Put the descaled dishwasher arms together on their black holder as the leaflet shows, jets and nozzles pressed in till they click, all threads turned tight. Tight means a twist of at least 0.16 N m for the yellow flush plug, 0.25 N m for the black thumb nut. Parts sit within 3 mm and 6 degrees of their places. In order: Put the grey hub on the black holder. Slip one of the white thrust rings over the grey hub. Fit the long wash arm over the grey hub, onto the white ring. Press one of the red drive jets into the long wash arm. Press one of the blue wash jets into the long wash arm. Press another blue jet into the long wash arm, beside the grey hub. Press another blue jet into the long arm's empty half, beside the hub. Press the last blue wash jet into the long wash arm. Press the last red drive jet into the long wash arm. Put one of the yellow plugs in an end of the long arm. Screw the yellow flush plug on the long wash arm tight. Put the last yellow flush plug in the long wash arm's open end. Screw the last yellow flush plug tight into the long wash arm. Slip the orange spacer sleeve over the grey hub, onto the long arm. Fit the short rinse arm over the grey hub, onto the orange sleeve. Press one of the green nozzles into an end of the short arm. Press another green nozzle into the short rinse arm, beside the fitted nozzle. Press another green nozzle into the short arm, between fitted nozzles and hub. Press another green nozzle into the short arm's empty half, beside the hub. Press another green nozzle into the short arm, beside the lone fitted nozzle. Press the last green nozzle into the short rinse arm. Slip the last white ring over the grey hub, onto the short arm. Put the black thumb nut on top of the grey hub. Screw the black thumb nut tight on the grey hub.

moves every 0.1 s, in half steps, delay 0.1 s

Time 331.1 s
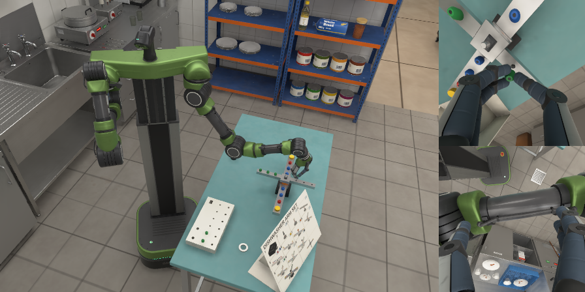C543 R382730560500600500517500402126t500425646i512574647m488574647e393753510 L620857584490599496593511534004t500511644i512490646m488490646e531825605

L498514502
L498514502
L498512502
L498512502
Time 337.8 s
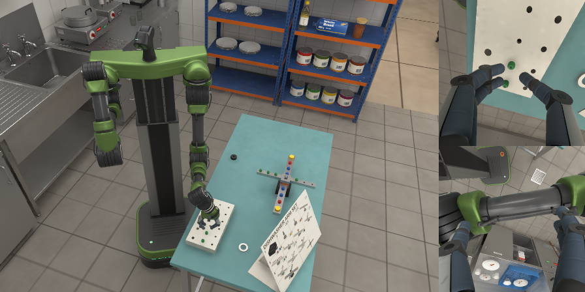C543 R382730560500600500517501402126t500425646i512574647m488574647e393753510 L496873505490600502598510484022t500520645i512481647m488481646e480837591

hold
hold
hold
hold
hold
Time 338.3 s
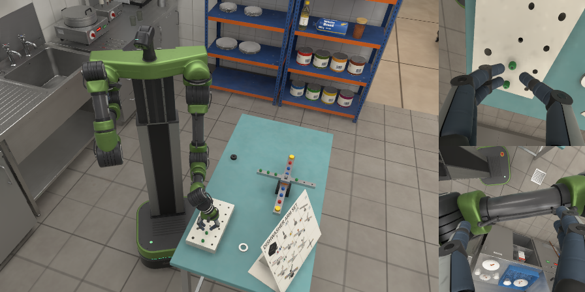C543 R382730560500600500517501402126t500425646i512574647m488574647e393753510 L496874505490600501598510484022t500520645i512481647m488481646e480837591

hold
L502498502
hold
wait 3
L498512502
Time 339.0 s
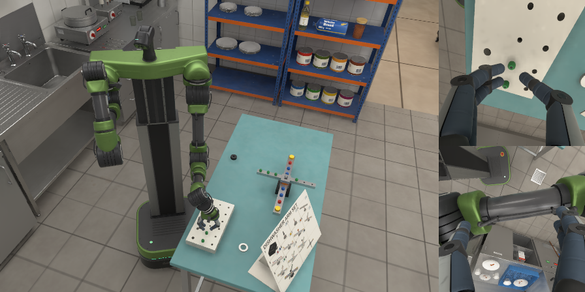C543 R382730560500600500517500402126t500425646i512574647m488574647e393753510 L496874505490600501598510484022t500520645i512481647m488481646e480837591

L498526502500500502500
L496542502
L498550502
L498546502
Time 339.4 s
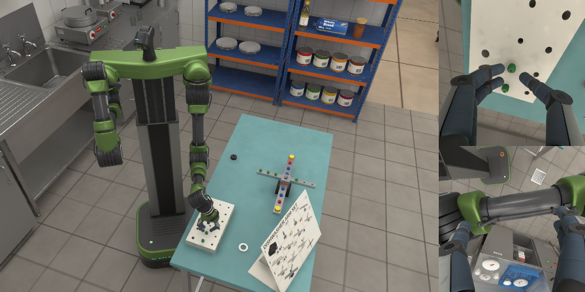C543 R382730560500600500517500402126t500425646i512574647m488574647e393753510 L496878505490599502598511484022t500520645i512481647m488481646e480837592

L498534502t500496500i500504500m500504500
L500518502t500495500i500505500m500505500
L500508502t500495500i500505500
Lt500495500i500505500m500505500
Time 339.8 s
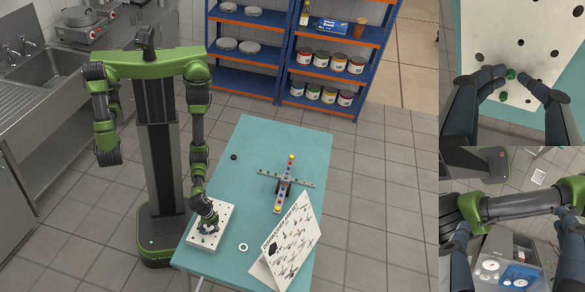C543 R382730560500600500517500402126t500425646i512574647m488574647e393753510 L496883505489599502598511484015t500516645i512484647m488484646e480838593

Lt500495500i500505500m500505500
Lt500496500i500505500m500505500
Lt500501500i500501500m500501500
Lt500494497i500505497m500505497
Lt500487494i500511495m500510495
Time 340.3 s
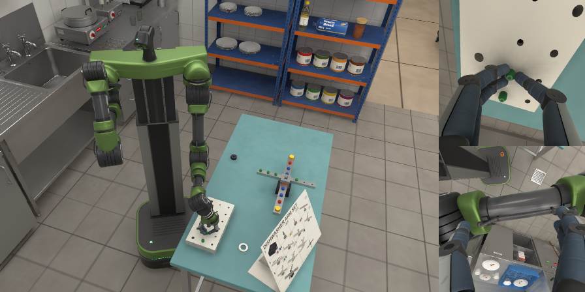C543 R382730560500600500517500402126t500425646i512574647m488574647e393753510 L496883505490599501598510484008t500513645i512488647m488488647e480838593

Lt500482491i500514494m500514494
hold
L498492502
L498484502
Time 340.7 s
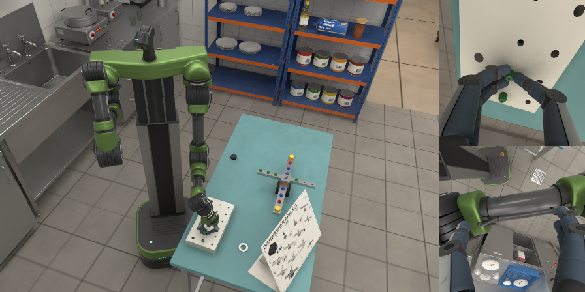C543 R382730560500600501517501402126t500425646i512574647m488574647e393753510 L496884505489599502598511484004t500510644i512490646m488489646e480838593

L500476502t500485493
L504474504
L519478512500498500500
L542480526
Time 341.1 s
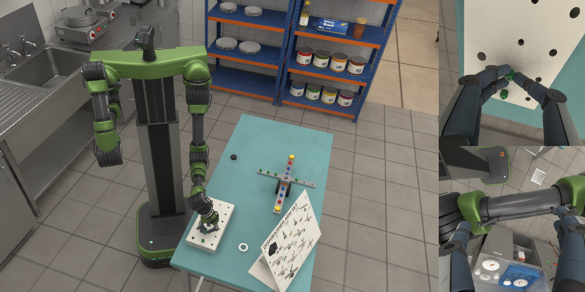C543 R382730560500600500517501402126t500425646i512574647m488574647e393753510 L496881505489599502598511484004t500510644i512490646m488489646e480838593

L578482545500494500500
L610478563500492500500
L631476577500490500500
L642474582500490500500
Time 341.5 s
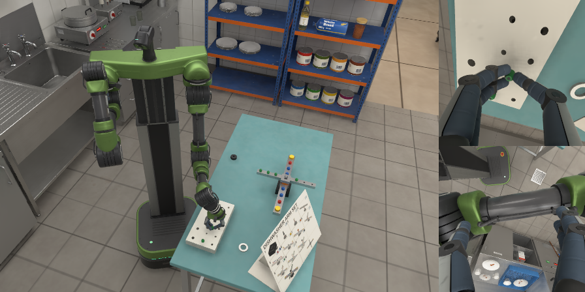C543 R382730560500600501517501402126t500425646i512574647m488574647e393753510 L506878510489599501599511487004t500510644i512490646m488489646e482839596

L644474586500490500500
L646472584500490498500
L644474584502490498500
L644472584502488498500
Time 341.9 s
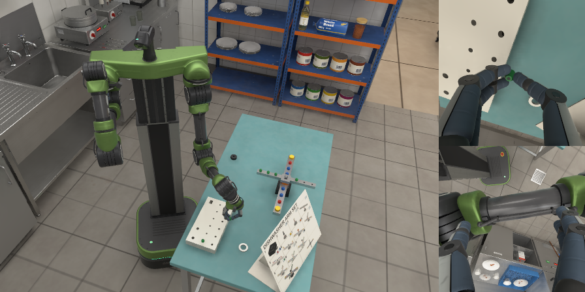C543 R382730560500600500517500402126t500425646i512574647m488574647e393753510 L529874523488599500599512492004t500510644i512490646m488489646e486840602

L644472584502488498500
L646472586500488498500
L646472586500490498500
L646472586500490498500
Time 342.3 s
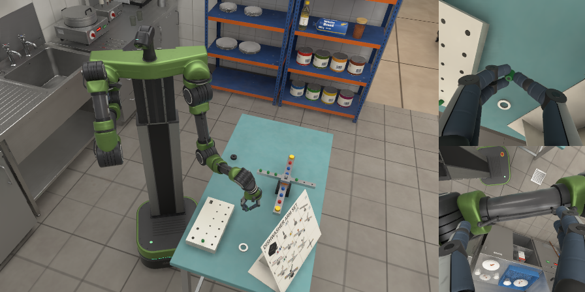C543 R382730560500600500517501402126t500425646i512574647m488574647e393753510 L552870536489599500599511498004t500510644i512490646m488489646e492839603

L646472584500490498500
L644472584502490498500
L644472584500488498500
L644472584500488498500
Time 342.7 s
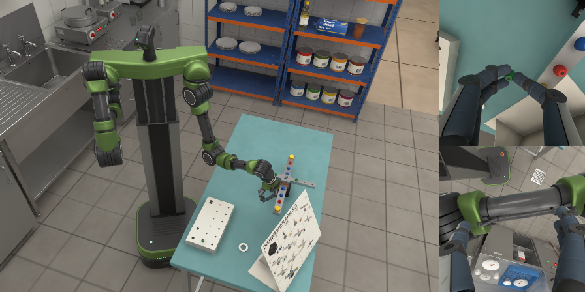C543 R382730560500600500517500402126t500425646i512574647m488574647e393753510 L576866549489599499599511504004t500510644i512490646m488489646e502837601

L644472586500488498500
L644472586500490498500
L644472586502490498500
L644472584500490498500
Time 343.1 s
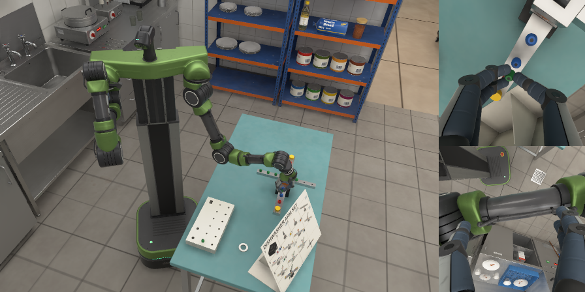C543 R382730560500600500517500402126t500425646i512574647m488574647e393753510 L600862562489599498599511510004t500510644i512490646m488489646e516832601

L637474580500490498500
L627478575500490498500t500486494i500513494m500514494
L598490560500492498500
L566500540
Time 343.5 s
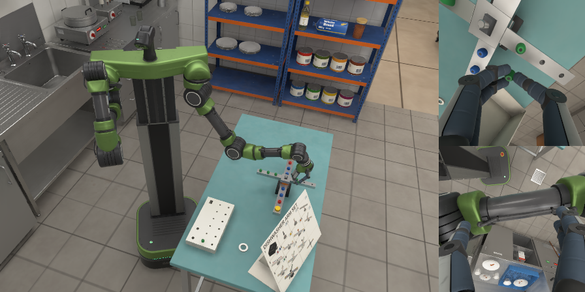C543 R382730560500600500517500402126t500425646i512574647m488574647e393753510 L622858575489599498598512516004t500510644i512490646m488489646e533823602

L534504521
hold
hold
hold
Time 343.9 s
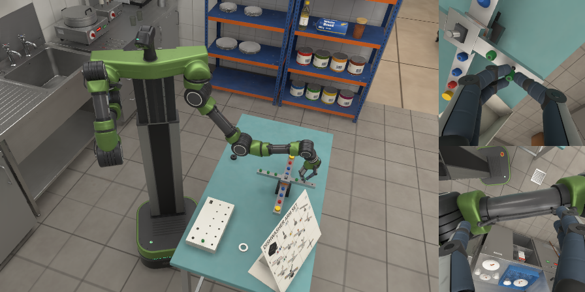C543 R382730560500600500517500402126t500425646i512574647m488574647e393753510 L631859580489599498598511518004t500510644i512490646m488489646e539818603

hold
hold
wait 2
L494496501
hold
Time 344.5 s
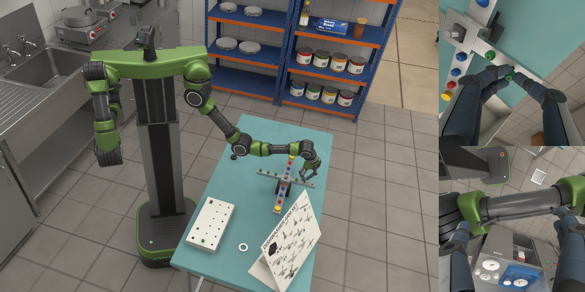C543 R382730560500600500517500402126t500425646i512574647m488574647e393753510 L631859580489599498598511518004t500510644i512490646m488489646e539818603

hold
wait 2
L500500502500500502500
L502504504501500508500
L504508504503500510500
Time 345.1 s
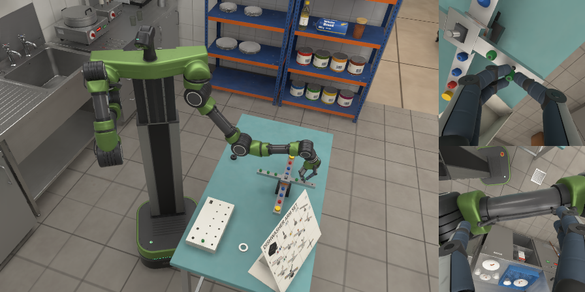C543 R382730560500600500517500402126t500425646i512574647m488574647e393753510 L631859580489599498598511518004t500510644i512490646m488489646e538818603

L502510504
L500510504
L498512502500500504500
L498512502500500504500
